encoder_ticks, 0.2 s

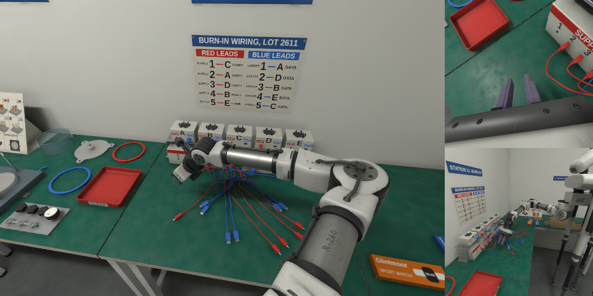R joints 41 95 -99 113 86 -44 8, 736 233 116, 25 53 -81, 91 -42 0, 23. Torso joints 653. Base. Head 7 39. Camera 255 11 657, 77 10 -63, 13 -99 0
2516,3132,921,3332,3030,1547,2143,23,653,0,0,2048,2130,2488

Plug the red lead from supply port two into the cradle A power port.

2531,3074,953,3294,3201,1471,1779,23,653,0,0,2048,2130,2488
